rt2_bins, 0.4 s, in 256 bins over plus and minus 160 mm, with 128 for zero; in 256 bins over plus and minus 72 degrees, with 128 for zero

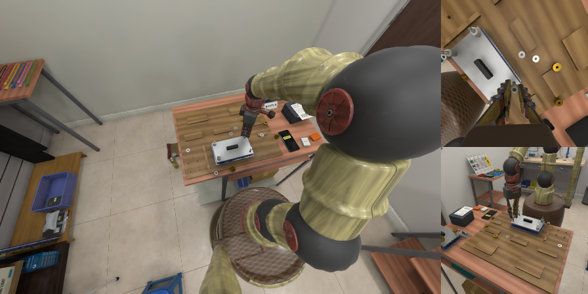R 439 -41 108, 0 0 -100, 87 -50 0, 16. Camera 38 178 763, 46 -10 -88, -21 -98 0

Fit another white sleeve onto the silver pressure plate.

0 129 128 120 128 128 128 234
